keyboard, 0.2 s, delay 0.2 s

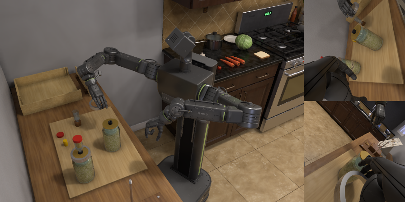R -283 900 1187, 3 100 -1, 60 -3 -80, 81, tips -5 -15 98, 18 103 95, 3 84 102, -11 84 100, -25 100 76. L 7 860 876, -12 95 -30, 93 0 -36, 24, tips 13 -14 104, 13 -65 106, 6 -36 62, -8 -34 55, -18 -33 50. Camera 2004, 0 60 80, 100 -1 0

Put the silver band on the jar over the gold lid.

R> d18 r11 s31 q8 x1 L> x1
